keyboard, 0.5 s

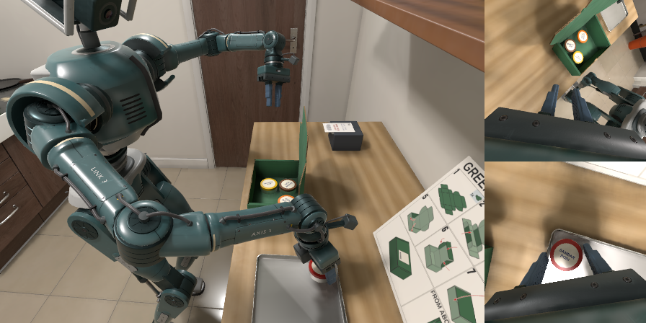R 153 609 416, 25 96 9, 39 -1 -92, 68. L 85 405 931, -6 88 -48, -83 -31 -47, 26. Base. Camera 1417, -4 57 82, 100 6 0

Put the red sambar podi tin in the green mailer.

R> x14
